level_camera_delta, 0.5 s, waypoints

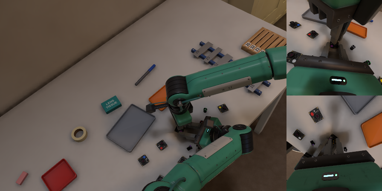R 18 835 429, -1 100 -1, -32 1 95, 13. L 37 854 415, -78 46 43, 49 0 87, 31. Camera 870, -11 82 56, 99 13 0

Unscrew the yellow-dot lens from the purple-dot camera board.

R500500500500417501499 L500500500500500500490
